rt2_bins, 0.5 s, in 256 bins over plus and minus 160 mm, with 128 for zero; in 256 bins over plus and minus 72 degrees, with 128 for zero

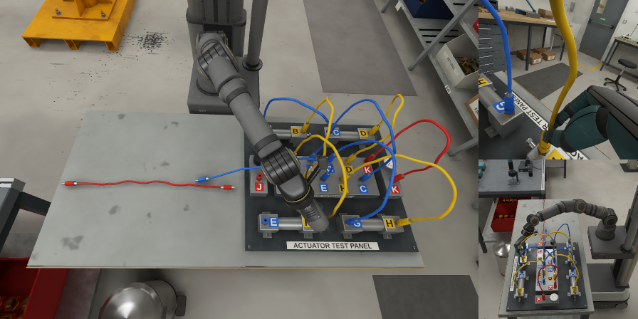R 634 315 927, -15 49 -86, 95 31 1, 0, tips 13 32 105, 14 46 106, 6 38 53. Base. Camera 753 81 1482, -45 4 -89, -2 100 5

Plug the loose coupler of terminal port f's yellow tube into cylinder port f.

0 130 128 145 128 128 128 255 128 128 128 128 128 128 128 128 128 128 128 128
